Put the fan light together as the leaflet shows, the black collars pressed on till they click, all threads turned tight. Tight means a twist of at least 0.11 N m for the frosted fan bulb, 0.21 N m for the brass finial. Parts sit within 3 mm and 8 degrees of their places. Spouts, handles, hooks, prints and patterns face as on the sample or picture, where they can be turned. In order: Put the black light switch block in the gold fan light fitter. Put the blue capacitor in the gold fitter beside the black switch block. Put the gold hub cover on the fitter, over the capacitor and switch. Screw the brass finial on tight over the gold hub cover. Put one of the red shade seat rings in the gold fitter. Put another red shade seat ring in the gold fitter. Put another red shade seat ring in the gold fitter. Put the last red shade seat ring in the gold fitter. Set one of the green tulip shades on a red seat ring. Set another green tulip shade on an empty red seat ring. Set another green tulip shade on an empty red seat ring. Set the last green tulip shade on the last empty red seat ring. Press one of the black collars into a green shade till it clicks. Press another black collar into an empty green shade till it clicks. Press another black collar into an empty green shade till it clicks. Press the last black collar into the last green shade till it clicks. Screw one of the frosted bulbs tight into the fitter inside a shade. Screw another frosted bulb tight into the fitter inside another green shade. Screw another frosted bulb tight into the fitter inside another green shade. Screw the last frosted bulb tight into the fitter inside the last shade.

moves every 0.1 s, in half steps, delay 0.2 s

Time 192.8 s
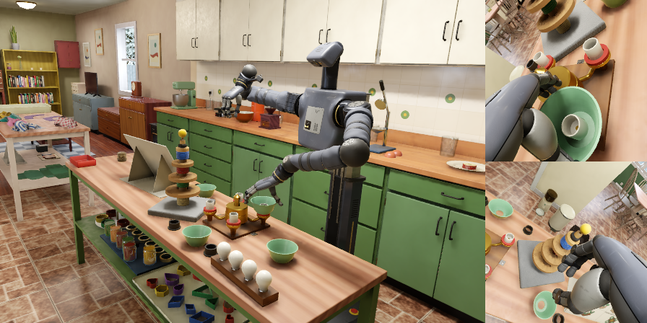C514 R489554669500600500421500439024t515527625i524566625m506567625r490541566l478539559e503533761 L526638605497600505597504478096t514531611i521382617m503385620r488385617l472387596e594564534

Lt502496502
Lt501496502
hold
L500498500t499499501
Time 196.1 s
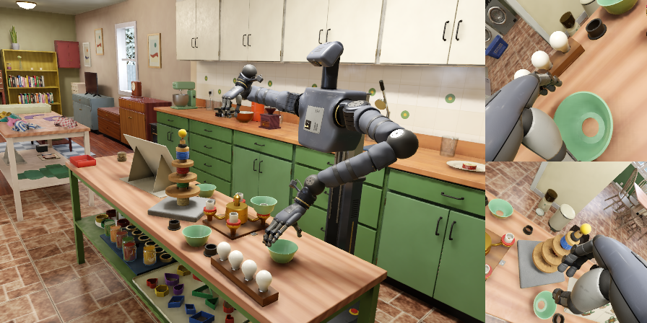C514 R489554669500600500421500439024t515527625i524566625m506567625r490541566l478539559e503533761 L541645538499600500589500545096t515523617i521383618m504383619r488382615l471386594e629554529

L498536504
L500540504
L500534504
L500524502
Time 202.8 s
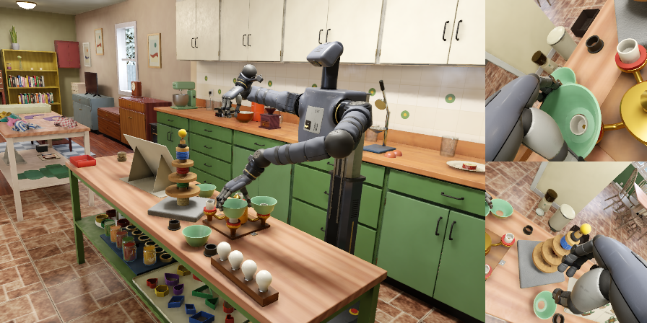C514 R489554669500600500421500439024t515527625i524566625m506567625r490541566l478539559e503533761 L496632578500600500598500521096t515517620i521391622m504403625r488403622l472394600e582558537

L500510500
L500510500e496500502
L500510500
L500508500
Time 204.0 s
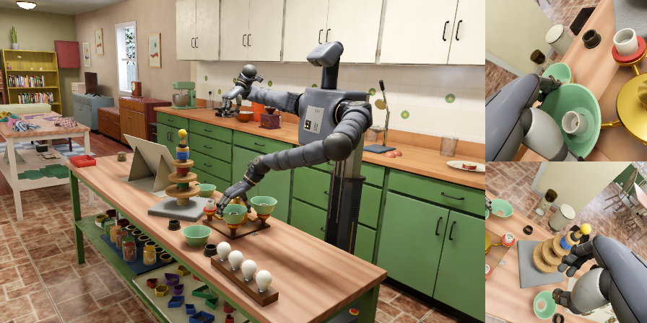C514 R489554669500600500421500439024t515527625i524566625m506567625r490541566l478539559e503533761 L496638578501600500598499521096t515518620i521391622m504403625r488403622l472393600e581560538

Lt500501500i500499500m500499500r500499500
Lt500502499i500497499m500498500r500497500l500499499
Lt500503498i500496498m500497500r500496500l500497497
Lt499503498i500496497m500496500r500495500l500496496
Lt496505497i500494496m500486496r500485496l500494496
Lt500502499i500497498m500485494r500485494l500496498
Lt501499500r500489495
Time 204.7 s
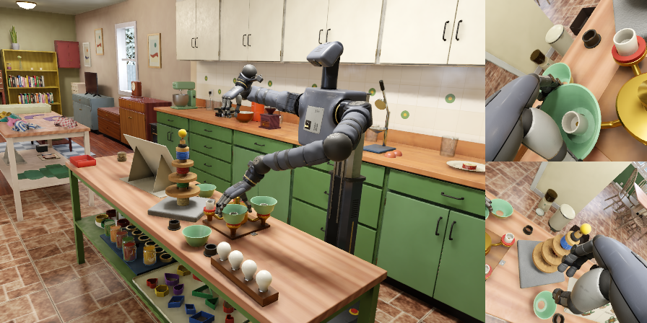C514 R489554669500600500421500439024t515527625i524566625m506567625r490541566l478539559e503533761 L496638578501600500598499521096t515521618i521387620m504399625r488399622l472390598e581561538

hold
hold
hold
hold
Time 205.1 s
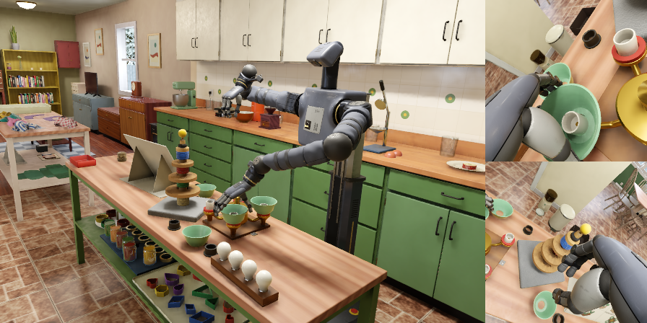C514 R489554669500600500421500439024t515527625i524566625m506567625r490541566l478539559e503533761 L496638578500600500598500521096t515522618i521384618m504384619r488384616l472386596e581561538

L500498500
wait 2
L500496500
L502486500
L502476500t499502499i500499499m500499499r500499499l500499499
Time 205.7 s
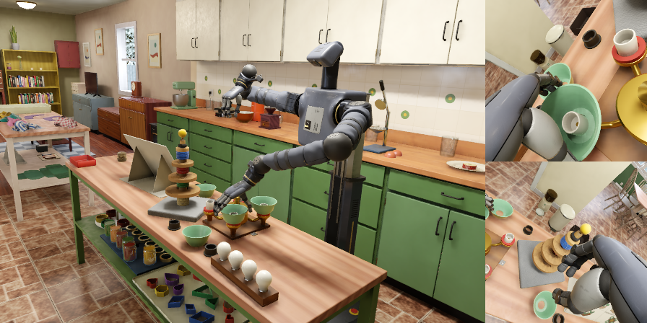C514 R489554669500600500421500439024t515527625i524566625m506567625r490541566l478539559e503533761 L496638578500600500598500521096t515522618i521384618m504384619r488383616l472387596e581560538

L500468500502502500500
L498464498502506498500t501501499m500499500
L490466490500514500500
L483474481500522500500
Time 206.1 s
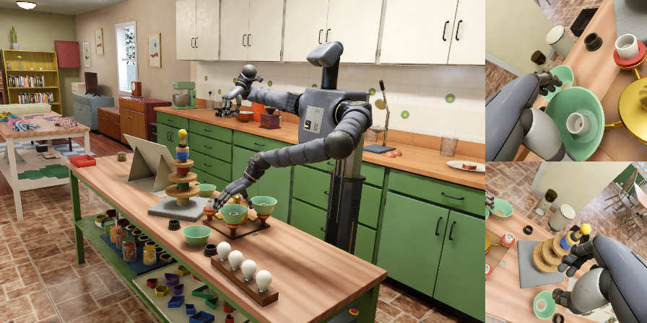C514 R489554669500600500421500439024t515527625i524566625m506567625r490541566l478539559e503533761 L496633578500600500598499520096t514523617i521384617m504383618r488383615l472387596e582558537

L471478469500530500500e498468496
L458482460500534500500e484462503
L444490450500534500500e472478511
L432500443500532500500e465498519
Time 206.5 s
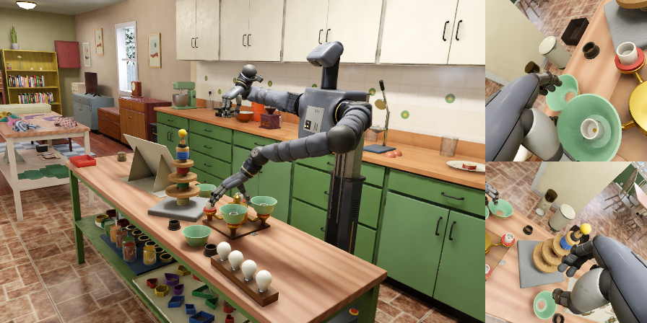C514 R489554669500600500421500439024t515527625i524566625m506567625r490541566l478539559e503533761 L492627574501600500600499505096t516523617i521383617m504383619r488382615l472387596e582553536

L424518445500522502500e453522530
L422538453e440542542
L427562473500492500500e436550555
L436570495498480500500
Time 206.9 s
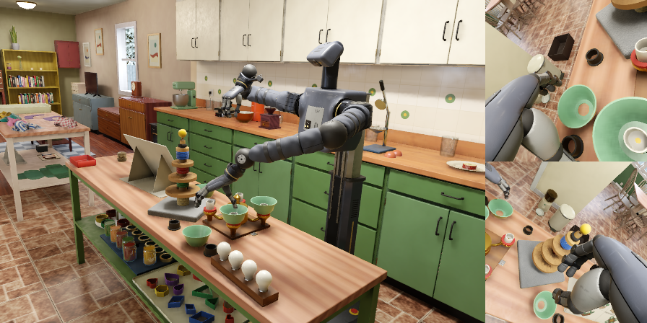C514 R489554669500600500421500439024t515527625i524566625m506567625r490541566l478539559e503533761 L478627563501600500599499484096t516523617i521383617m504383619r488382615l472387596e574551540

L454564510498476502500
L471546515498478502500
L484532513498482502500
L490518508500488500500
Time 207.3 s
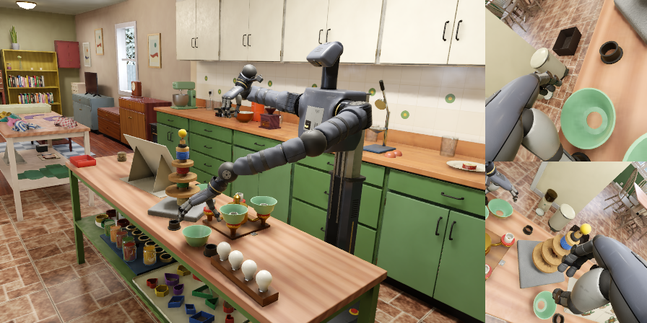C514 R489554669500600500421500439024t515527625i524566625m506567625r490541566l478539559e503533761 L465640560501600501600499494096t516523617i521383617m504383619r488382615l472387596e562561552

L496510502500494500500
hold
hold
hold
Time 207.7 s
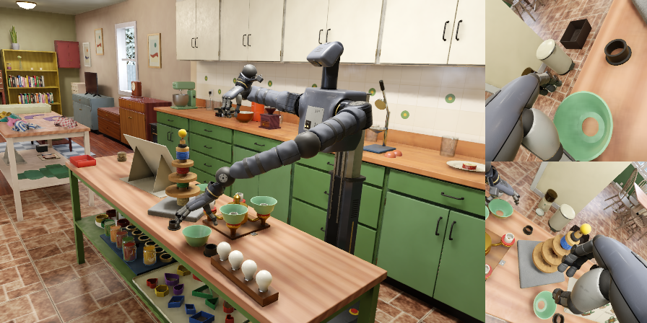C514 R489554669500600500421500439024t515527625i524566625m506567625r490541566l478539559e503533761 L462645562500600500600500504096t516523617i521383617m504383619r488382615l472387596e558563556

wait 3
L502500500
hold
hold
L500500500
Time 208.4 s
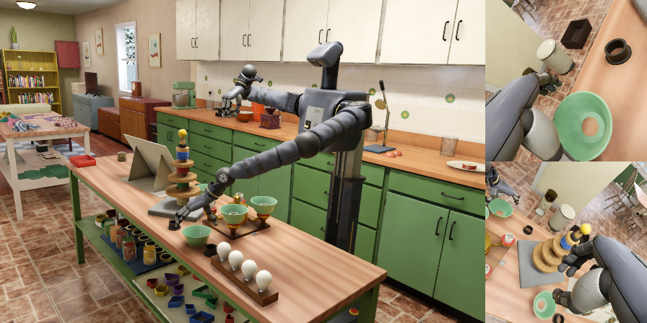C514 R489554669500600500421500439024t515527625i524566625m506567625r490541566l478539559e503533761 L462645562500600500600500504096t516523617i521383617m504383619r488382615l472387596e559563556

hold
L500506502
L500518502
L500532502
L500542502
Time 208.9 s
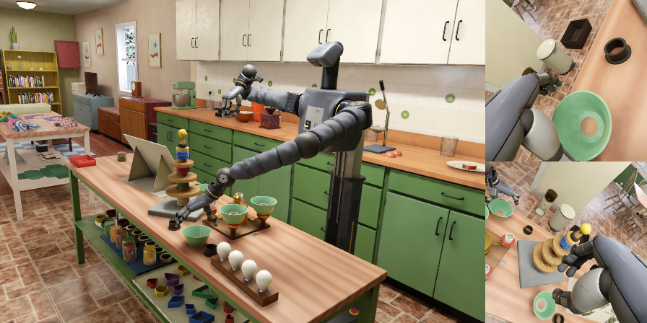C514 R489554669500600500421500439024t515527625i524566625m506567625r490541566l478539559e503533761 L462646562500600500600500503096t516523617i521383617m504383619r488382615l472387596e559563556

L500538504
L500530504
L500518500
hold
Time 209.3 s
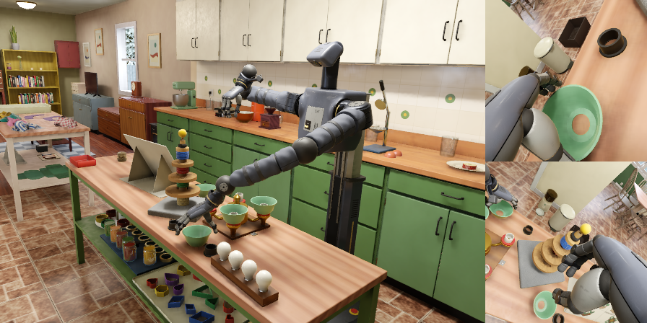C514 R489554669500600500421500439024t515527625i524566625m506567625r490541566l478539559e503533761 L462654563500600500600500503096t516523617i521383617m504383619r488382615l472387596e558569559

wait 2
Lt500496503i500503503m500505504r500505503l500505504
hold
Lt500496502i500505503m500506503r500504503l500507505
Li500508504m500507503r500504503l500508505
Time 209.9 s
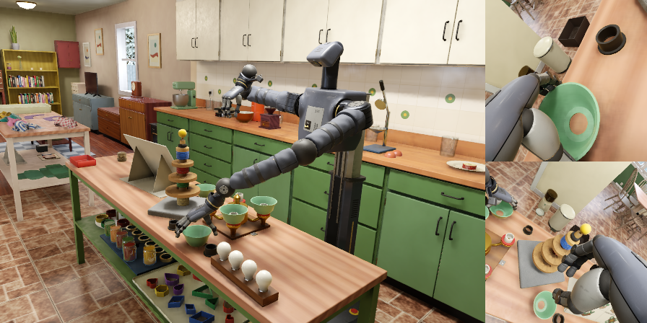C514 R489554669500600500421500439024t515527625i524566625m506567625r490541566l478539559e503533761 L462655563500600500600500503096t515522617i521383618m504384620r488384616l472388597e557571561

Lt500498501i500507504m500506503r500504503
L502500500i499500500m500505502r500506503
Lt500501500m500505501r500506502
L502502500m500505500r500506501
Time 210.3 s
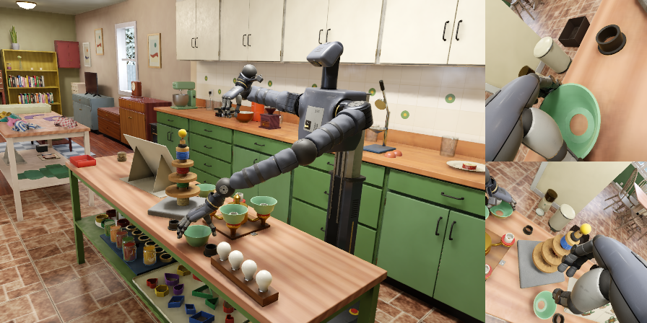C514 R489554669500600500421500439024t515527625i524566625m506567625r490541566l478539559e503533761 L462655563500600500600500503096t515519619i522389622m504392625r488390620l472398603e557571561

Li500501500m500505500r500505500l500496498
Lm500505500r500504500
Lm500505500r500504500
Lm500505500r500504500
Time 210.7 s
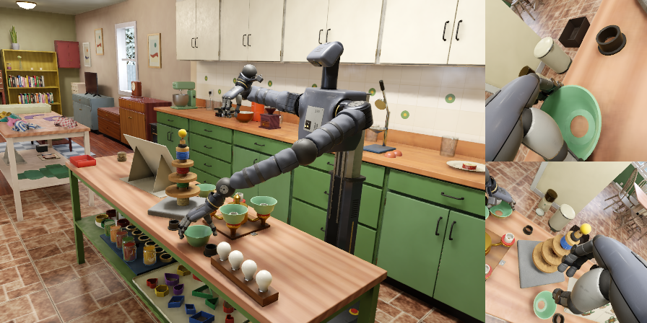C514 R489554669500600500421500439024t515527625i524566625m506567625r490541566l478539559e503533761 L462655563500600500600500503096t516521619i521388622m504399625r488398622l472396602e557571561

Lm500505500r500504500
Li500500499m500505500r500504500
Lm500505500r500504500
Lt500494502i500507503m500499500r500501500l500501500
Lt499490503i500508503m500499500
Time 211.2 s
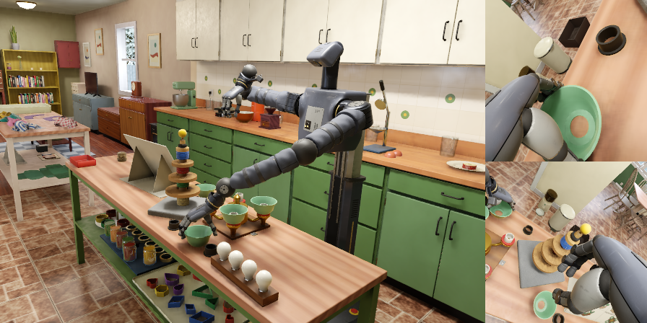C514 R489554669500600500421500439024t515527625i524566625m506567625r490541566l478539559e503533761 L462655563500600500600500504096t516522619i521389622m504406625r488404622l472395602e557571560

Lt499491503m500501500l500499499
Lt499494502m500503500l500497498
Lm500504500
hold
